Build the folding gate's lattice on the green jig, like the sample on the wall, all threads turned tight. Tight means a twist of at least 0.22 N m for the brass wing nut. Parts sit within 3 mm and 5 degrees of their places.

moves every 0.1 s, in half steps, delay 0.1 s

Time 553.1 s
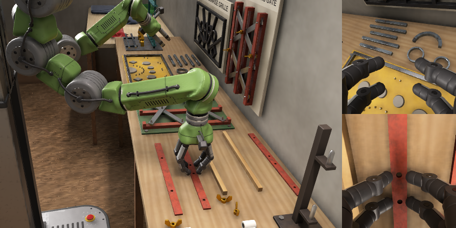C528 R521645447500600500402500482015t519484647i518516647m482516647r482485647e446595459 L493602628547564560556531423036t518526647i518474647m482474647r482526646e403599561

Rt500503499i500498499m500497499r500502499
R498502499t500508497i500491496m500489496r500509496
Rt500507498
Rm500492497r500509497
R498502499t500503499m500493498
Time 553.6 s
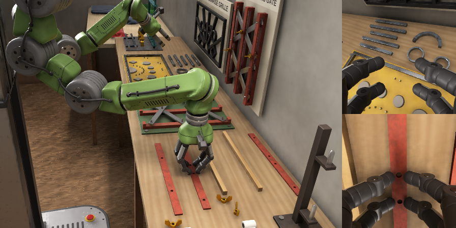C528 R521645447500600500402500482007t519489645i518512645m482512645r482488645e446595459 L493602628547564560556531423036t518526647i518474647m482474647r482526646e403599561

R497494501i500493497m500492497r500508497
R499482504500502500500t500503499i500491497m500491497r500509497
R497460514500506500500t500505498i500490496m500490496r500511495
R497442528500512500500i500489495m500489495r500513494
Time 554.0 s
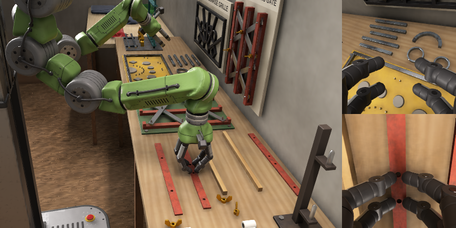C528 R521643447500600500402500483005t519490645i518511645m482511646r482488646e446594459 L494602628547564560556531423036t518526647i518474647m482474647r482526646e403599561

R493434552500520500500t500507497i500488495m500487495r500514494
R490440573500528500500t500508497i500487494m500486494r500515493
R490452592500536500500t500509496i500486493m500485493r500517492
R489466606500542500500i500484492m500484492r500518491
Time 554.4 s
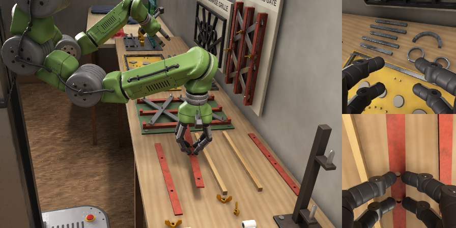C528 R520633457500600500400500495005t519490645i518511645m482511646r482488646e446591461 L493602628547564561556531423036t518526647i518474647m482474647r482526646e403599561

R489476613500546500500t500510495i500483492m500483492r500519491
R489484614502546501500t500511494i500482491m500481490r500520490
R487490614502546501500t500512494i500481490m500480490r500522489
R487492614502546501500t500513493i500480489m500479489r500523488
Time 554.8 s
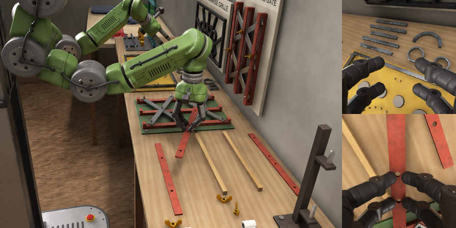C528 R518627482500600500405500530005t519490645i518511645m482511646r482488646e447591468 L493602628547564561556531423036t518526647i518474647m482474647r482526646e403599561

R487494614500546500500t500514493i500478489m500478488r500524488
R489494614502546501500i500477488m500477488r500525487
R487496614503546499500t500515492i500476487m500476487r500526486
R487496614503546499500t500516491i500475486m500474485r500527485
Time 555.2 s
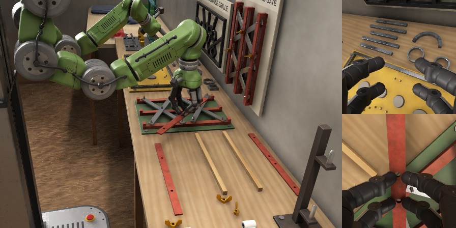C528 R516627503500600499417500556005t519490645i518511645m482511646r482488646e451592474 L493602628547564561556531423036t518526647i518474647m482474647r482526646e403599561

R487498614502544501500t500517491i500474485m500473485r500529484
R487498614502544501500t500518490i500473484m500472484r500530483
R489500614503546499500t500519490i500472484m500471483r500531482
R489502613503546499500t500519489i500471482m500470482r500532481
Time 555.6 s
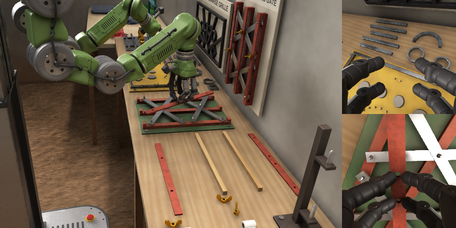C528 R514627526500600499439500579005t519490645i518511645m482511646r482488646e456592485 L493602628547564560556531423036t518526647i518474647m482474647r482526646e403599561

R489504608503544499500t500520488i500470481m500469481r500533480
R489508602502542501500t500521488i500469481m500468480r500534479
R491512583500534500500t500522487i500468479m500467479r500535478
R493514563501526498500
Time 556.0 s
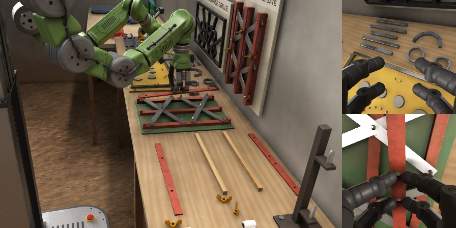C528 R512629552499600499471500596005t519490645i518511645m482511646r482488646e461592501 L493602628547564560556531423036t518526647i518474647m482474647r482526646e403599561

R495512539503516499500
R498508518504510499500
R499504504
hold
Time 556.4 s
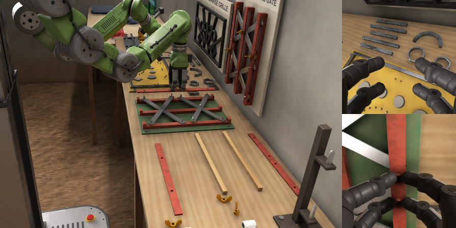C528 R511632559500600500481500598005t519490645i518511645m482511646r482488646e462592505 L493602629547564560556531423036t518526647i518474647m482474647r482526646e403599561

hold
hold
R501504498
R501510498
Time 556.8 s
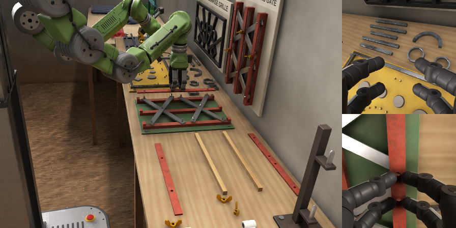C528 R511632560500600500481500598005t519490645i518511645m482511646r482488646e462592504 L493602628547564560556531423036t518526647i518474647m482474647r482526646e403599561

R501512498
R499510497
R499510497
R499514497
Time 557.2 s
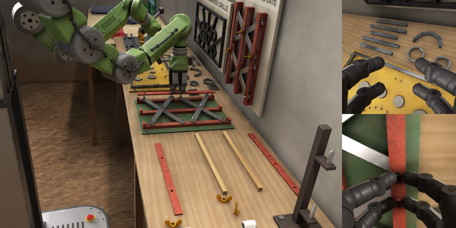C528 R511634560500600501481499598005t519490645i518511645m482511646r482488646e462593504 L493602628547564560556531423036t518526647i518474647m482474647r482526646e403599561

R499520497
R497526497498500499500
R498526495
hold
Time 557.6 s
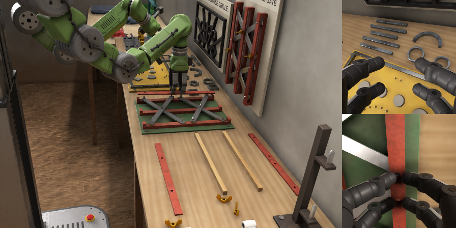C528 R511635560500600501481499598005t519490645i518511645m482510646r482487646e462592505 L493601628547564561556531423036t518526647i518474647m482474647r482526646e403599561

hold
R498514495
R498504495
R498492495
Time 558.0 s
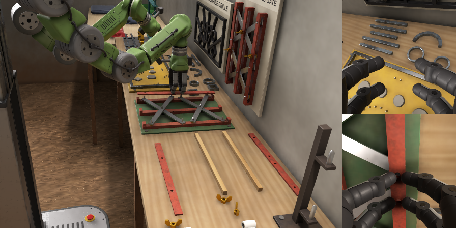C528 R511635560500600500481500598005t519490645i518511645m482511646r482487646e462592505 L493602628547564560556531423036t518526647i518474647m482474647r482526646e403599561

R498482495
R497480497
hold
hold
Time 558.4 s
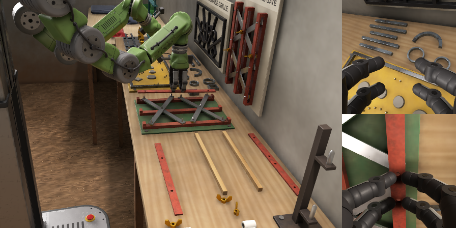C528 R511633560500600500481500598005t519490645i518511645m482511646r482487646e462592505 L493602628547564560556531423036t518526647i518474647m482474647r482526646e403599561

hold
R499502497501500496500
R497506497
R497510497501500496500
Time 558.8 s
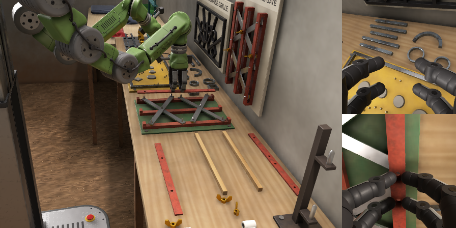C528 R511633560502600500481500598005t519490645i518511645m482511646r482487646e461593504 L493602628547564560556531423036t518526647i518474647m482474647r482526646e403599561

R497510497
R497512497
R497512497
R497520497
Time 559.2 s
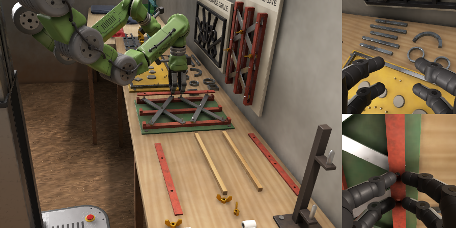C528 R511634560503600501481500598005t518490645i518511645m482511646r482487646e460594504 L493601628547564560556531423036t518526647i518474647m482474647r482526646e403599561

R497524497
R497526497
hold
hold
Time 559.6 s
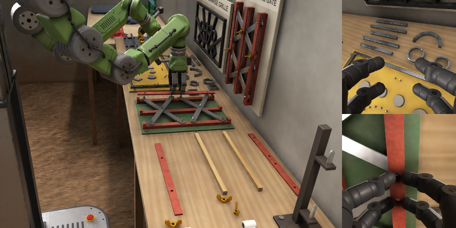C528 R511635560502600501481499598005t518489645i518510644m482510645r482487647e461593504 L493601628547564561556531423036t518526647i518474647m482474647r482526646e403599561

hold
R498514495
R498502495
R498490495
R497482497
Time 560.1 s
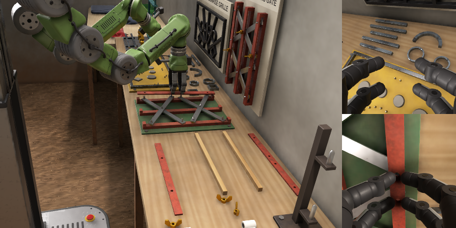C528 R511635560502600501481500598005t519489645i518510644m482510645r482487647e461593504 L493602628547564560556531423036t518526647i518474647m482474647r482526646e403599561

R497480497
R495488496
hold
hold
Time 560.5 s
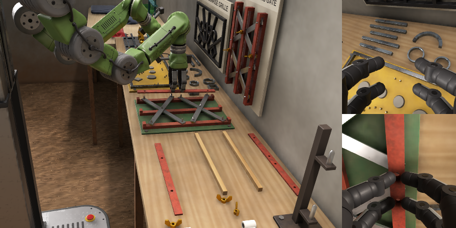C528 R511632560502600501481500598005t519489645i518510644m482510645r482487647e461593504 L493602628547564560556531423036t518526647i518474647m482474647r482526646e403599561

R501500498
R499504497499500502500
R499508497
R499510497
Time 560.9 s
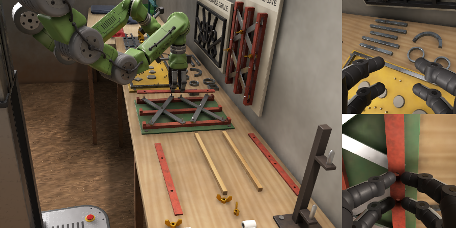C528 R511633560502600500481500598005t519489645i518510644m482510645r482487647e461593504 L493602628547564560556531423036t518526647i518474647m482474647r482526646e403599561

R497512497
R497512497
R499512497
R499512497
